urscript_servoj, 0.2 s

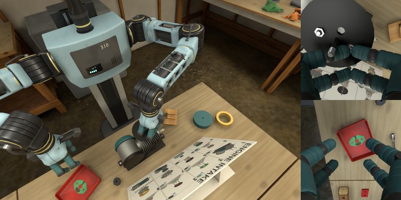R joints 119 67 -109 118 104 -92 49, 411 -266 217, 0 0 -100, 100 0 0, 41, tips 18 -29 131, 19 29 131, -19 28 131, -19 -29 131. L joints 99 22 -94 92 99 -89 8, 463 35 181, -1 0 -100, -47 88 0, 0, tips 19 8 110, 19 -8 109, -19 -5 109, -19 6 108. Torso joints 653. Base. Camera 706 -87 723, -54 28 -79, 54 84 -7
servoj([2.0853, 1.1693, -1.8981, 2.0584, 1.8128, -1.6085, 0.8622]) # right
rq_move(160) # right
set_thumb([0.018, -0.029, 0.131]) # right
set_index([0.019, 0.029, 0.131]) # right
set_middle([-0.019, 0.028, 0.131]) # right
set_ring([-0.019, -0.029, 0.131]) # right
servoj([1.7267, 0.3851, -1.6339, 1.6120, 1.7216, -1.5601, 0.1389]) # left
rq_move(254) # left
set_thumb([0.019, 0.008, 0.110]) # left
set_index([0.019, -0.008, 0.109]) # left
set_middle([-0.019, -0.005, 0.109]) # left
set_ring([-0.019, 0.006, 0.108]) # left
set_torso([0.653])
set_base([0.000, 0.000, 0.0000])

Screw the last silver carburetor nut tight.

set_middle([-0.019, 0.029, 0.131]) # right
servoj([1.7346, 0.4031, -1.6445, 1.6432, 1.7197, -1.5532, 0.4645]) # left
rq_move(240) # left
set_thumb([0.019, 0.012, 0.110]) # left
set_index([0.019, -0.012, 0.109]) # left
set_middle([-0.019, -0.009, 0.109]) # left
set_ring([-0.019, 0.010, 0.108]) # left
set_base([0.000, 0.000, 0.0001])
